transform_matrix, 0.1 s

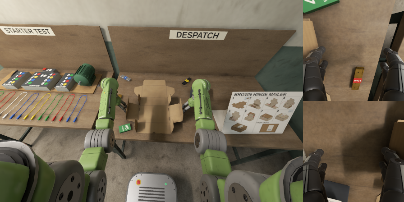R 572 -272 856, 1 -9 -100, -3 100 -9, 126, tips 18 -74 147, 18 70 148, -18 70 148, -18 -74 147. L 557 284 856, 0 9 -100, -3 100 9, 126, tips 18 74 147, 18 -70 148, -18 -70 148, -18 74 147. Base. Camera 109 4 1561, 61 3 -80, 5 -100 0
right matrix: -1.000 -0.030 0.006 0.572 -0.030 0.996 -0.089 -0.272 -0.004 -0.089 -0.996 0.856; gripper: 0.126; thumb: 0.018 -0.074 0.147; index: 0.018 0.070 0.148; middle: -0.018 0.070 0.148; ring: -0.018 -0.074 0.147
left matrix: -1.000 -0.026 0.003 0.557 -0.026 0.995 0.093 0.284 -0.006 0.093 -0.996 0.856; gripper: 0.126; thumb: 0.018 0.074 0.147; index: 0.018 -0.070 0.148; middle: -0.018 -0.070 0.148; ring: -0.018 0.074 0.147
base: 0.000 0.000 0.000

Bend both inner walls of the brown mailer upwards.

right matrix: -1.000 -0.031 0.005 0.571 -0.031 0.996 -0.085 -0.257 -0.002 -0.085 -0.996 0.875; index: 0.018 0.077 0.145; middle: -0.018 0.078 0.145
left matrix: -1.000 -0.025 0.002 0.558 -0.025 0.996 0.089 0.269 -0.005 0.089 -0.996 0.875; index: 0.018 -0.078 0.145; middle: -0.018 -0.078 0.145
